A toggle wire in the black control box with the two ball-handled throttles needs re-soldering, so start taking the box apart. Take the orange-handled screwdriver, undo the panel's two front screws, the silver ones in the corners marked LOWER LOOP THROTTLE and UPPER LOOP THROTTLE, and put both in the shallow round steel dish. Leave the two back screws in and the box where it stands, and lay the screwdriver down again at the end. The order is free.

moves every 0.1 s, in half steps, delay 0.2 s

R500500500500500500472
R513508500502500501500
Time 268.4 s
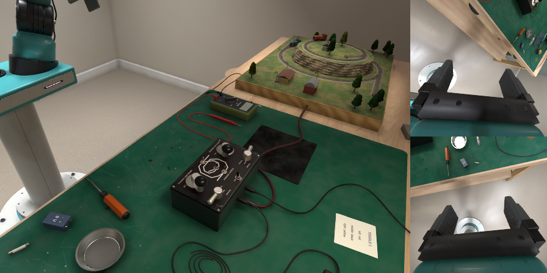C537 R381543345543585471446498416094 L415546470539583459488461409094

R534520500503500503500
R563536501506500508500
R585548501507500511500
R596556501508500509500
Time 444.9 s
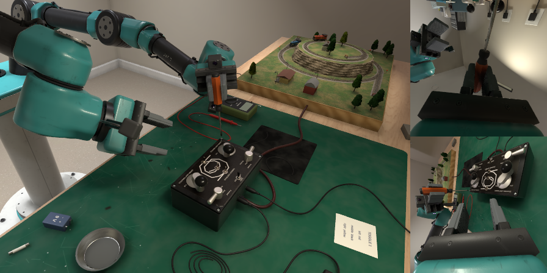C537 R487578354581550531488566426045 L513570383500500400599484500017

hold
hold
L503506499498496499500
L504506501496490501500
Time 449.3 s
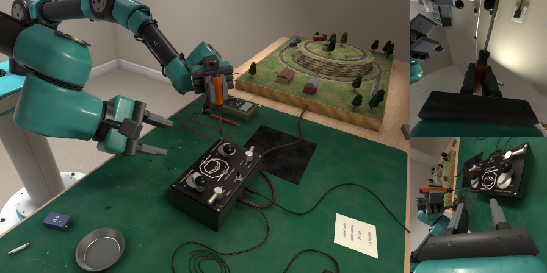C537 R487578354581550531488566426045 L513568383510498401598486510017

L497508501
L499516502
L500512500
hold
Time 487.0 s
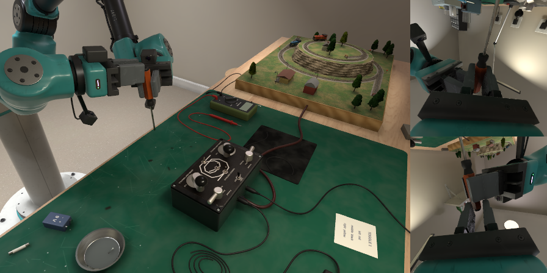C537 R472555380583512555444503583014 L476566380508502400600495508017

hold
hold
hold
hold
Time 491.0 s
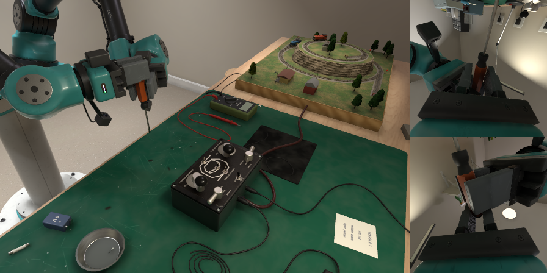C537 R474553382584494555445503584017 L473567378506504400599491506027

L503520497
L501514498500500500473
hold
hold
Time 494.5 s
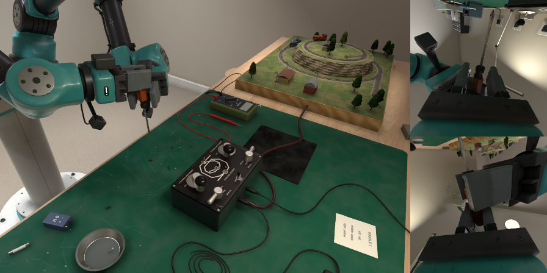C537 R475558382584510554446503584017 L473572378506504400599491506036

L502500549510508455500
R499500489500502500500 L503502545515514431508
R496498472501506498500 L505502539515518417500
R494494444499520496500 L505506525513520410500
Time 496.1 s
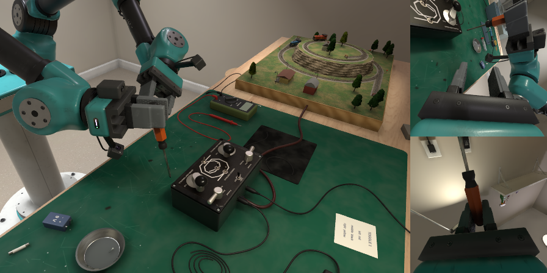C537 R489558346600499493507508599017 L479579378494538408422440480044

L509512471506534414500
L508512473506536414500
L508514473508536414500
L510514474507536416500
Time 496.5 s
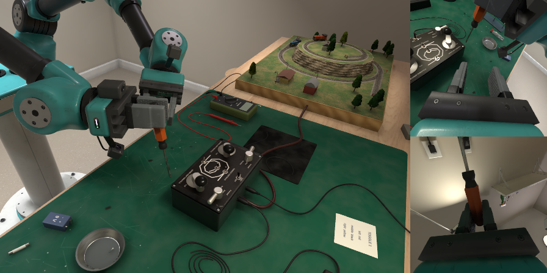C537 R489558346600499493507508599017 L482581372499546411400503503044

L508516473510538415500
L508516475512540416500
L506518475514540416500
L507516479512534428500
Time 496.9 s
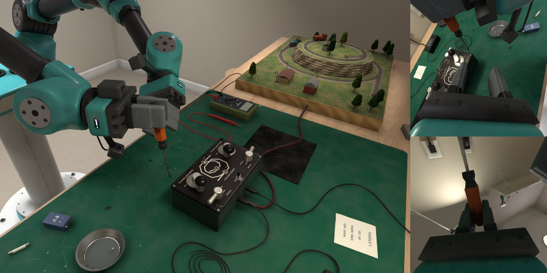C537 R489558346600499493507508599017 L484584366506553415427561532044

L503510484509528444500
L501508490507518464500
L502504494502506486500
hold
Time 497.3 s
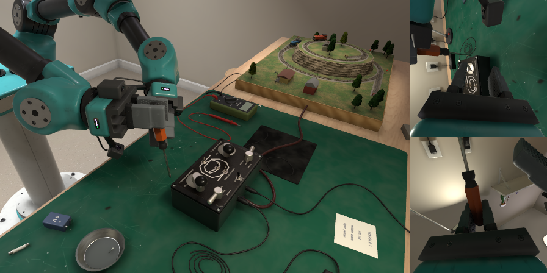C537 R489558346600499493507508599017 L485588361513556418476582553044

hold
L499500502500500500500
hold
hold
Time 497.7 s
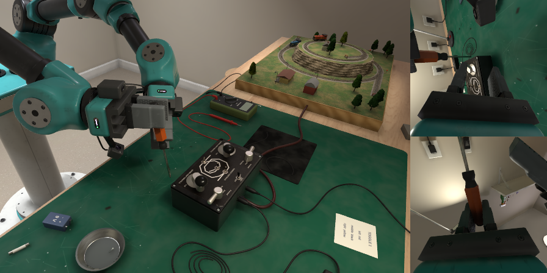C537 R489558346600499493507508599017 L485588361513556418478582553044

L501500503497490516500
L504500508495478536500
L508500513493466555500
L512500516491456568500
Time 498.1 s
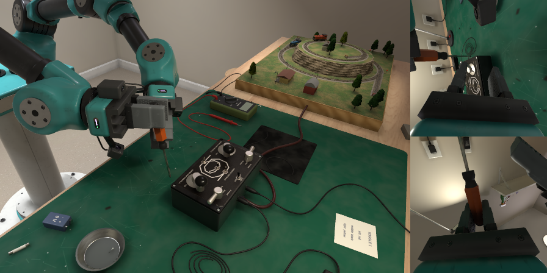C537 R489558346600499493507508599017 L485588362512556418463579548044

L512502516492454573500
L514502517491452577500
R500502500 L514502515491450577500
R502504501 L515500511491452575500
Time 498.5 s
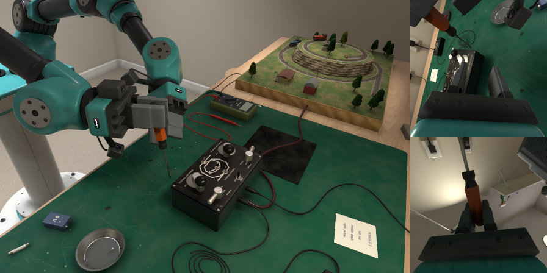C537 R489558346600499493507508599017 L487588365511556418419553526044

R502508501 L516500503489452574500
R504508501 L518498495487450576500
R504508501 L514496488485452575500
R504508501 L510496482485452575500
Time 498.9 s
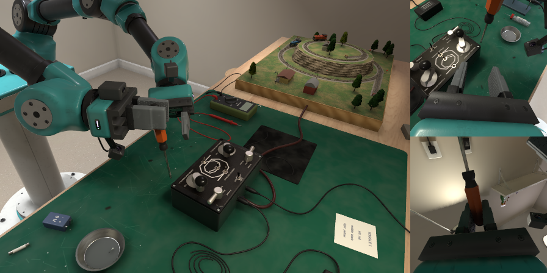C537 R489560347600499493507508599017 L491588367510554417401499488044

R502508501 L505496476485454575500
L505494476485456575500
L504498480487466561500
L502498486491476543500
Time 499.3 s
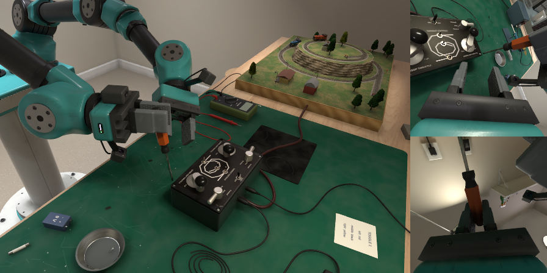C537 R490561347600499493507508599017 L493587363510550414427445459044

R500502500 L502498492495486524500
hold
L500500500
hold
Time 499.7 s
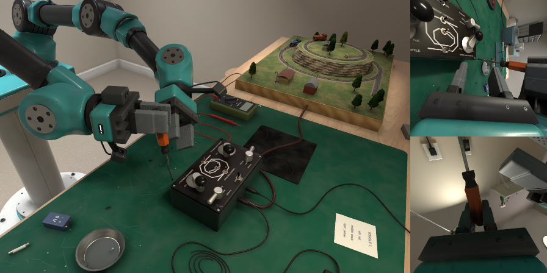C537 R490562347600499493507508599017 L494587361511547412452425454044

hold
R503506499
R505510497
R505510497
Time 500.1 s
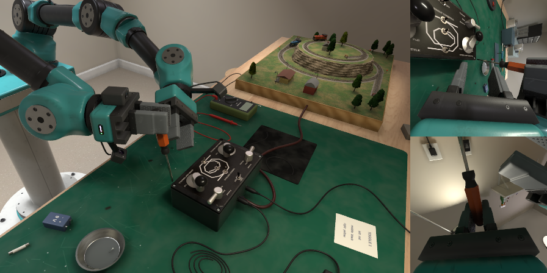C537 R490562347600499493507508599017 L494587361511547412452425454044

R503506499
R501510498
R500514500
hold
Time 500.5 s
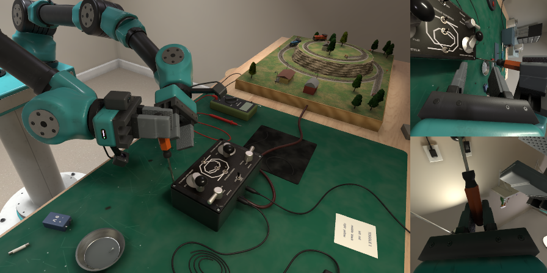C537 R491564346600499493507508599017 L494587361511547412452425454044

R502512501
hold
hold
R500510500498492499500 L512500516499502497500
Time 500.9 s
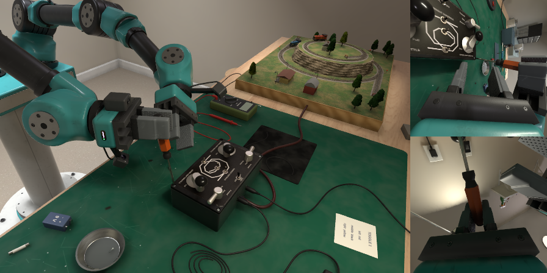C537 R491564346600498493507509599017 L494587361511547412452425454044

R497510503496482499500 L523500534497506495500
R498510506494468500500 L535500551495508494500
R500508506493460502500 L542500559496510492500
R500508508491454503500 L544500562496510492500
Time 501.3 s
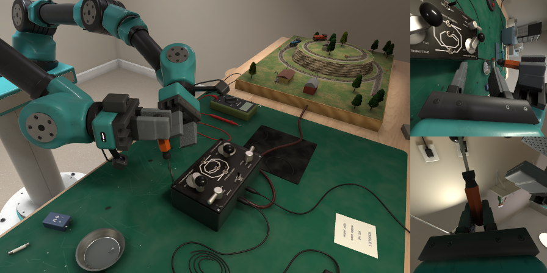C537 R490564347600498503498510599017 L497586366509545411449426457044

R500508508491450503500 L545498564494510492500
R498510508491454503500 L540498559494510492500
R498510508493464502500 L533502548496508492500
R498510506495474503500 L523500534497506495500
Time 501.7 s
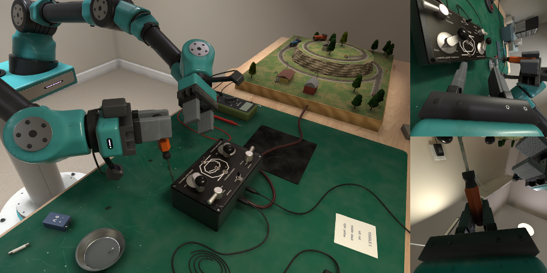C537 R490564348593502535465515592017 L506586380505541409441428464044

L512500516
hold
R500510500
hold
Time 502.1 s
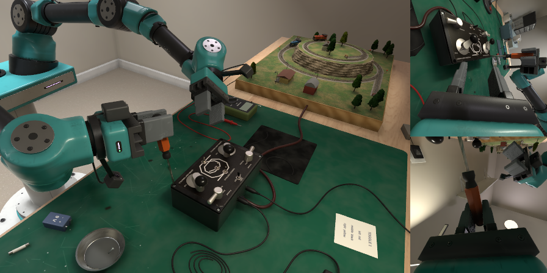C537 R489564349587504549451517586017 L510586386503540408438429467044

hold
R500498500
R502488501
R503484499503510499500
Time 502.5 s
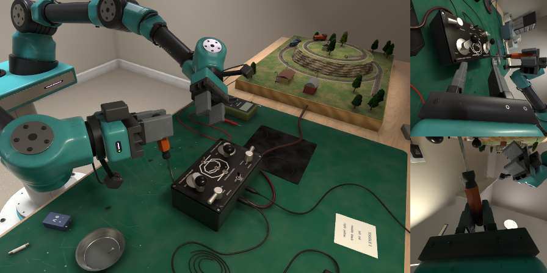C537 R489564349587504549451517586017 L510586386503540408438429467044

R503490497503524497500
R502494494506536495500
R502500492508544496500
R502500494509546499500
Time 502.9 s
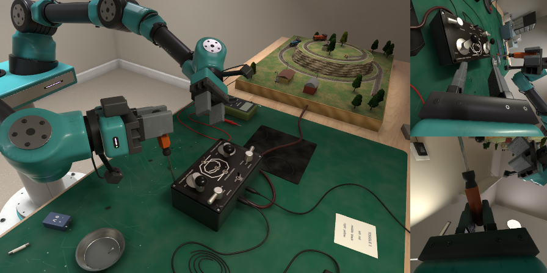C537 R490562348594501535466516593017 L510586386503540408438429467044

R502500494509546499500
R500500494508546496500
R500502492508544496500
R500500492507544498500
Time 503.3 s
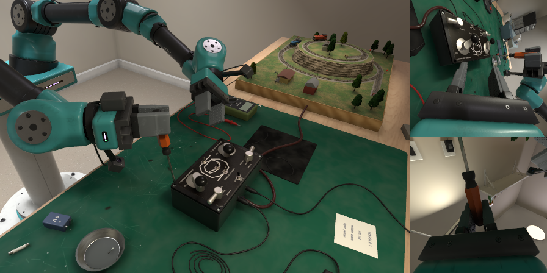C537 R490562346600496502499510600017 L510586386503540408438429467044

R500500494509544499500
R500500494509544497500
R498500493508544496500
R497500495508546496500
